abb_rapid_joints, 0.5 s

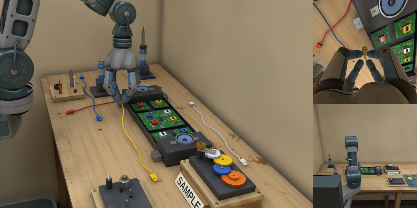R joints 49 -61 12 115 14 58 70, 489 -105 858, -6 -14 -99, 36 -93 11, 20, tips 0 -21 157, 22 0 156, 0 18 156, -18 0 156. Torso joints 494. Base. Camera 236 -1133 1359, 30 84 -45, 94 -33 3
MoveAbsJ [48.7,-61.3,11.6,114.6,13.6,58.1,70.3], vmax, fine, tool0;
g_MoveTo 20.3;
Set_thumb [0.0,-21.2,156.7];
Set_index [21.8,0.0,156.4];
Set_middle [0.0,18.1,155.8];
Set_ring [-18.1,0.0,155.8];
Set_torso [494.3];
Set_base [0.0,0.0,0.0];

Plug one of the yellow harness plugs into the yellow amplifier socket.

MoveAbsJ [43.2,-57.4,14.6,109.8,10.7,63.0,92.8], vmax, fine, tool0;
g_MoveTo 18.7;
Set_thumb [0.0,-20.0,156.3];
Set_index [19.0,0.0,155.4];
Set_middle [0.0,17.7,155.7];
Set_ring [-17.7,0.0,155.7];
